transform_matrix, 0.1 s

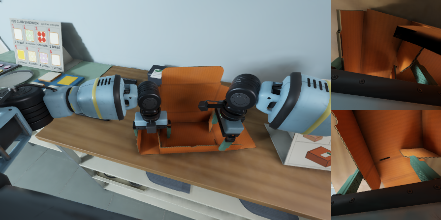R 505 -114 67, 8 2 -100, 97 21 8, 102. L 481 131 14, -1 -1 -100, 26 -97 1, 110. Base. Camera 173 17 492, 69 14 -71, 20 -98 0
right matrix: -0.208 0.975 0.079 0.505 0.978 0.207 0.024 -0.114 0.007 0.083 -0.997 0.067; gripper: 0.102
left matrix: 0.966 0.258 -0.008 0.481 0.258 -0.966 -0.011 0.131 -0.010 0.009 -1.000 0.014; gripper: 0.110
base: 0.000 0.000 0.000

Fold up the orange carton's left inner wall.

right matrix: -0.209 0.977 0.033 0.504 0.978 0.209 0.010 -0.115 0.003 0.034 -0.999 0.055
left matrix: 0.966 0.258 -0.006 0.483 0.258 -0.966 -0.020 0.128 -0.011 0.018 -1.000 0.016
